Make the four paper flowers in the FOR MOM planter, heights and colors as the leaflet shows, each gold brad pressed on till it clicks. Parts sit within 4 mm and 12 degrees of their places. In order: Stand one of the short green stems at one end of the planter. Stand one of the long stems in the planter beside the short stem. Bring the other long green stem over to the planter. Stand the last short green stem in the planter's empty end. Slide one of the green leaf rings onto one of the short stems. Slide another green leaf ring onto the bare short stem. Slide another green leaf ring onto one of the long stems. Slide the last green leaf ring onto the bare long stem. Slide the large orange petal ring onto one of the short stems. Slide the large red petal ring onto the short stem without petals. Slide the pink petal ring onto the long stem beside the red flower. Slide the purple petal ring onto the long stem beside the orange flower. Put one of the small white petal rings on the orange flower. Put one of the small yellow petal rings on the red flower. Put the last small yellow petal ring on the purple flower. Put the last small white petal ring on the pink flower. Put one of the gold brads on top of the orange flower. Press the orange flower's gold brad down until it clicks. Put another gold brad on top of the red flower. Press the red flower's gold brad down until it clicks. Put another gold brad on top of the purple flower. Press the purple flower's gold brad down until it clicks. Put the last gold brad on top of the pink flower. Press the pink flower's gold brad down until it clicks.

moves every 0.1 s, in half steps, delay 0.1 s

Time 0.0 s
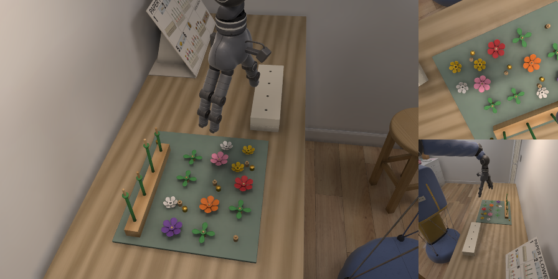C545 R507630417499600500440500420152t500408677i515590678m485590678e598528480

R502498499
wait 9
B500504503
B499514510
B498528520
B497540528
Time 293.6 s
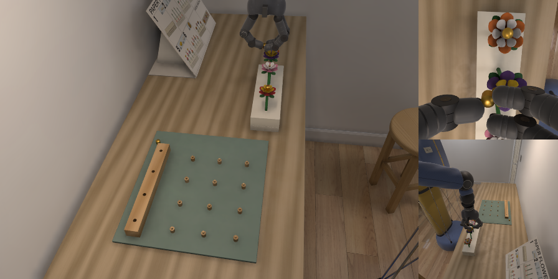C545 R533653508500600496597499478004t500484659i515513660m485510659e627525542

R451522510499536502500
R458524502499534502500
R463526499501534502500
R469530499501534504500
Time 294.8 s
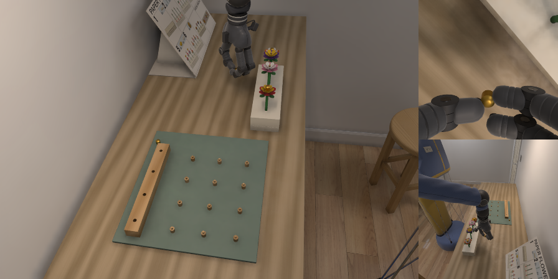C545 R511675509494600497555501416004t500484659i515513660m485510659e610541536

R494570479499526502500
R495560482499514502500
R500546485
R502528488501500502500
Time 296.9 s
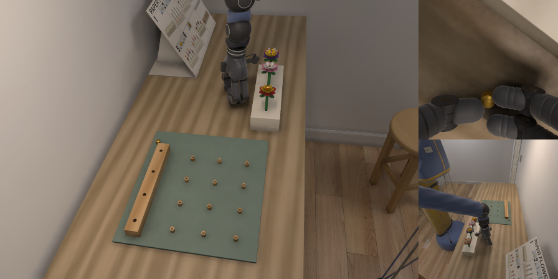C545 R509700505491600499535502406004t500484659i515513660m485510659e604556532

hold
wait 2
Ri500498499
Rt500501500i500499500
R503496497t500499500i500501500m500501500
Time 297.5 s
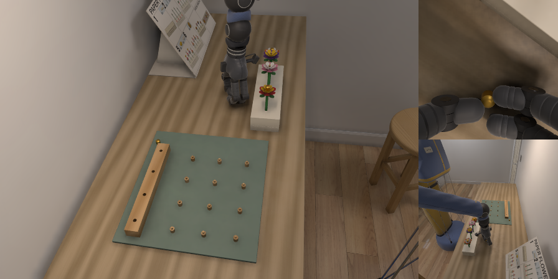C545 R509700505491600499535502406004t500485659i515514660m485510659e604556532

Rt500497500i500503500m500503500
Rt500496500i500504500m500504500
Rt500495500i500505500m500506500
Rt500492500i500508500m500512501
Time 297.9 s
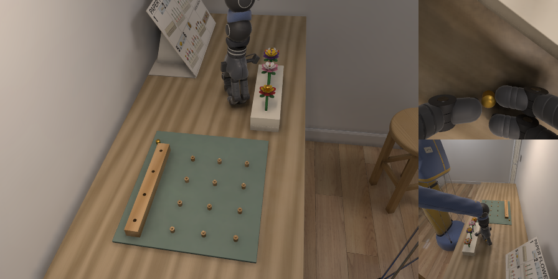C545 R509700505491600499535502406010t500481659i515517661m485512659e605556532

Ri500508500
Ri500507500
hold
Ri500503500
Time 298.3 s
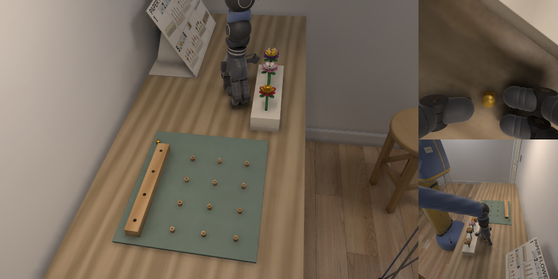C545 R509700505491600499535502406027t500475659i515525660m485523660e605556532

hold
R501494498
R501484498501494498500
R501474498501486496500i500498500
R499472498501478496500
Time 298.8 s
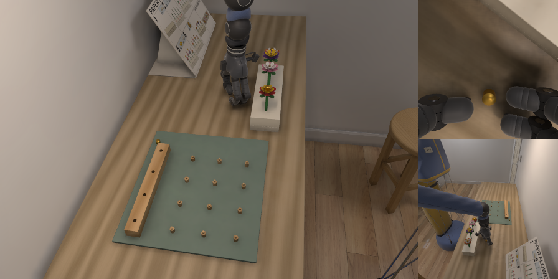C545 R509699505492600498537502407029t500474659i515527660m485524660e604555532

R499476498502470494500
R503480497502468492500
R501480496502470494500i500499500
R501482496503476497500
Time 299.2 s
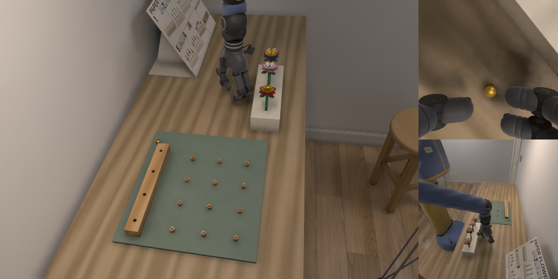C545 R509693505497600498558501418028t500474659i515525660m485524660e601551531

R504486495503482497500
R504492495501486496500
R504496495501490498500
R504500495501492498500
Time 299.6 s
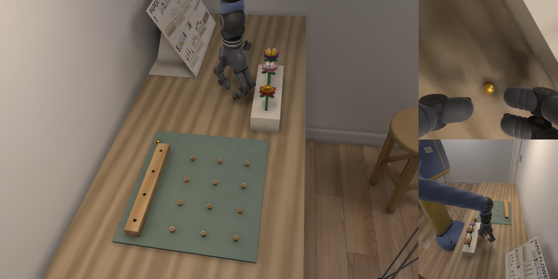C545 R509691504499600499568500426027t500474659i515524660m485524660e599548531

R503504497502494499500
R501508496502496499500
R501508496e490506493
R501504498e493502496
